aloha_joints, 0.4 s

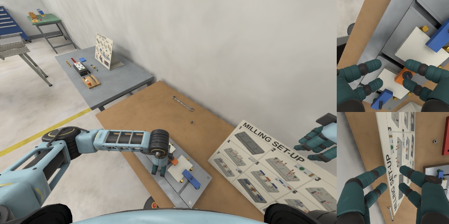R joints 100 115 -81 129 98 -107 -109, 271 -449 319, 0 0 -100, -57 82 0, 22, tips 19 -19 131, 19 19 131, -19 19 131, -19 -19 131. L joints 57 27 -90 120 -123 91 81, 296 28 94, 0 0 -100, 98 -21 0, 33, tips 19 25 109, 19 -24 109, -19 -24 109, -19 24 109. Torso joints 823. Base. Head 0 50. Camera 130 -3 669, 65 0 -76, 0 -100 0
[1.001, 0.472, -1.578, 2.103, -2.148, 1.594, 1.416, 0.30, 0.019, 0.025, 0.109, 0.019, -0.024, 0.109, -0.019, -0.024, 0.109, -0.019, 0.024, 0.109, 1.745, 1.999, -1.415, 2.252, 1.717, -1.861, -1.908, 0.20, 0.019, -0.019, 0.131, 0.019, 0.019, 0.131, -0.019, 0.019, 0.131, -0.019, -0.019, 0.131, 0.823, 0.000, 0.000, 0.000, -0.002, 0.868]

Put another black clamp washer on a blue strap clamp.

[1.184, 0.825, -1.680, 2.150, -2.015, 1.398, 0.126, 0.29, 0.019, 0.024, 0.109, 0.019, -0.025, 0.109, -0.019, -0.024, 0.109, -0.019, 0.024, 0.109, 1.745, 2.001, -1.416, 2.251, 1.715, -1.861, -1.911, 0.20, 0.019, -0.019, 0.131, 0.019, 0.019, 0.131, -0.019, 0.019, 0.131, -0.019, -0.019, 0.131, 0.823, 0.000, 0.000, 0.000, 0.000, 0.868]
